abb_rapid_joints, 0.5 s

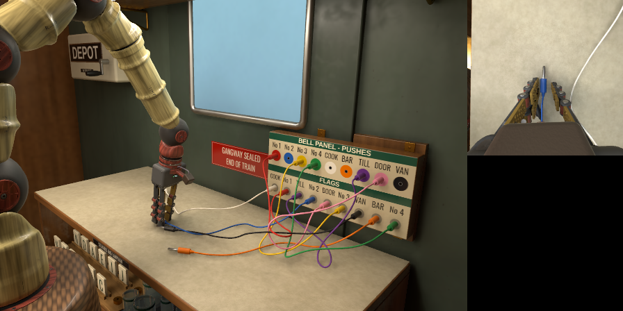R joints -31 6 40 99 21 35 -104, 417 302 24, -10 18 -98, 89 46 0, 28. Torso joints 190. Base. Camera 156 -710 486, 43 87 -25, 90 -44 1
MoveAbsJ [-31.2,6.2,40.4,99.5,21.3,35.0,-103.7], vmax, fine, tool0;
g_MoveTo 28.1;
Set_torso [189.9];
Set_base [0.0,0.0,0.0];

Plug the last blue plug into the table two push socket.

MoveAbsJ [-31.1,6.2,40.8,99.5,22.0,34.3,-104.6], vmax, fine, tool0;
g_MoveTo 0.0;
Set_base [0.1,0.0,0.0];
